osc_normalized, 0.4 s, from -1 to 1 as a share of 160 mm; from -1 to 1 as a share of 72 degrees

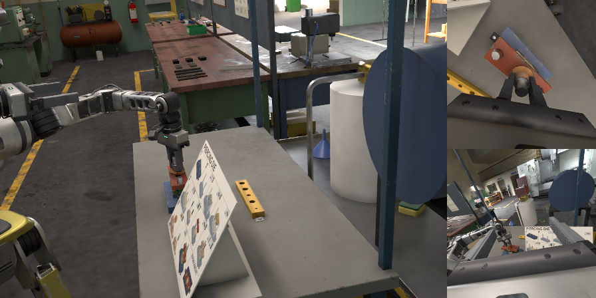R 362 87 476, 38 92 -7, 92 -38 -4, 110. L 302 494 119, 0 0 -100, -97 25 0, 28. Base. Camera 1217 -551 703, -53 76 -37, 84 54 -9

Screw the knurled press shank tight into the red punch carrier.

[0.000, 0.000, 0.000, 0.000, 0.000, 0.000, -1.00, -0.001, -0.001, 0.000, 0.004, 0.002, -0.383, 1.00, 0.000, 0.000, 0.000]
